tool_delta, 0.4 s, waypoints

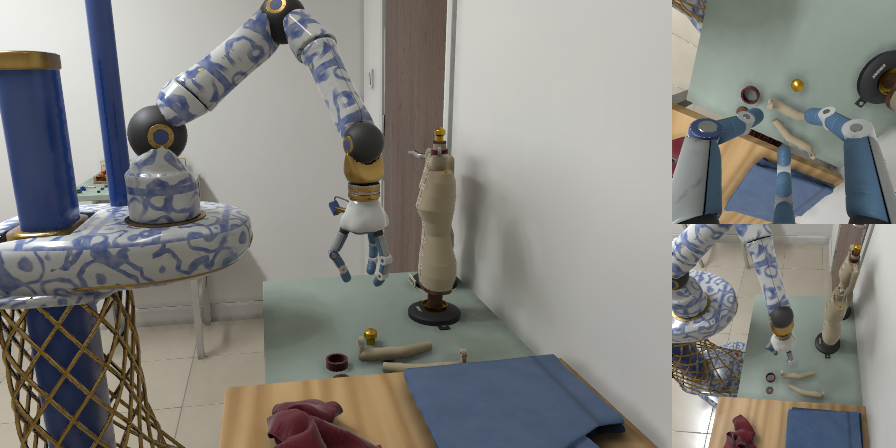R 50 367 992, 1 100 1, 99 -1 15, 54, tips 0 -35 147, 30 18 147, -30 18 147. Base. Camera 533, 0 26 97, 100 2 0

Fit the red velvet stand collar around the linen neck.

R452436619501499500501t500500500i501500500m500501500 B500500500
